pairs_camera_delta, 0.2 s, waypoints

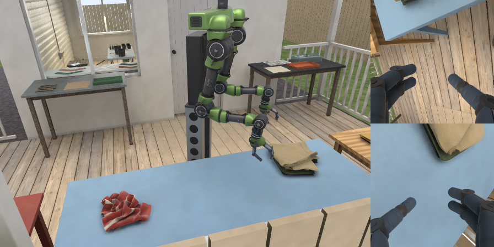R 475 200 1576, 50 84 23, 79 -33 -51, 50, tips 0 -34 146, 12 33 147, -12 32 147. L 653 -28 2008, 53 78 34, -84 43 32, 49, tips 0 34 146, 12 -33 147, -12 -32 147. Base. Camera 1857, -4 -89 -45

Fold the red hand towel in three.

R: position x=+1 y=+0 z=+0 grip=+1 thumb thumb_x=+0 thumb_y=+0 thumb_z=+0 index index_x=+0 index_y=+0 index_z=+0 middle middle_x=+0 middle_y=+0 middle_z=+0 | L: position x=+1 y=+0 z=+1 grip=+1 thumb thumb_x=+0 thumb_y=+0 thumb_z=+0 index index_x=+0 index_y=+0 index_z=+0 middle middle_x=+0 middle_y=+0 middle_z=+0 | base forward=-2 left=-2 turn_left=-0.7
